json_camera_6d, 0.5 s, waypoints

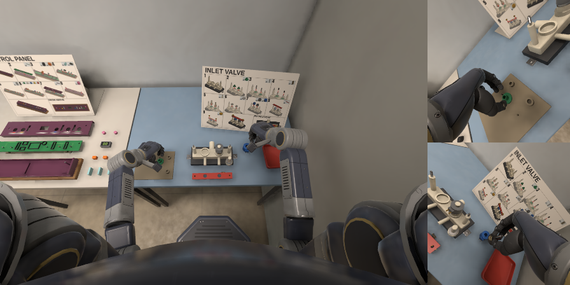R 168 -2 750, -1 47 88, -30 -84 44, 5, tips 16 34 124, 24 55 125, 6 54 125, -10 43 56, -22 42 51. L -252 71 831, 1 47 88, -28 85 -45, 27, tips 15 -26 124, 23 -68 126, 6 -68 125, -10 -40 66, -21 -40 60. Base. Head 0 62. Camera 817, 0 -47 -88
{"right": {"position": [0.168, -0.002, 0.750], "rotation": [-0.953, 0.266, -0.147, -0.304, -0.843, 0.444], "gripper": 0.005, "thumb": [0.016, 0.034, 0.124], "index": [0.024, 0.055, 0.125], "middle": [0.006, 0.054, 0.125], "ring": [-0.010, 0.043, 0.056], "little": [-0.022, 0.042, 0.051]}, "left": {"position": [-0.252, 0.071, 0.831], "rotation": [0.961, 0.243, -0.135, -0.278, 0.848, -0.451], "gripper": 0.027, "thumb": [0.015, -0.026, 0.124], "index": [0.023, -0.068, 0.126], "middle": [0.006, -0.068, 0.125], "ring": [-0.010, -0.040, 0.066], "little": [-0.021, -0.040, 0.060]}, "base": [0.000, 0.000, 0.000], "head": [0.000, 1.081]}

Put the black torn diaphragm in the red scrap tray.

{"right": {"position": [0.276, 0.009, 0.767], "rotation": [-0.952, 0.268, -0.145, -0.305, -0.842, 0.446], "gripper": 0.000, "thumb": [0.016, 0.044, 0.121], "index": [0.023, 0.050, 0.123], "middle": [0.005, 0.048, 0.123], "ring": [-0.010, 0.044, 0.056], "little": [-0.022, 0.042, 0.051]}, "left": {"position": [-0.252, 0.071, 0.831], "rotation": [0.961, 0.243, -0.135, -0.278, 0.848, -0.451], "gripper": 0.027, "thumb": [0.015, -0.026, 0.124], "index": [0.023, -0.067, 0.126], "middle": [0.006, -0.068, 0.126], "ring": [-0.010, -0.040, 0.066], "little": [-0.021, -0.040, 0.060]}, "base": [0.000, 0.000, 0.000], "head": [-0.003, 1.080]}
